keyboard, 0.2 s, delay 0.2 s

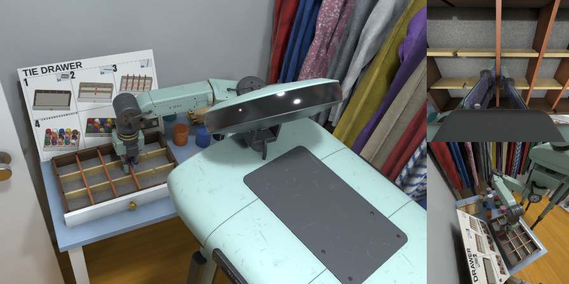R -146 1017 844, 0 100 -1, -89 0 -45, 5. Base. Camera 1056, 9 72 69, 99 -12 0

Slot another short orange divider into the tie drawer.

> f5 x5
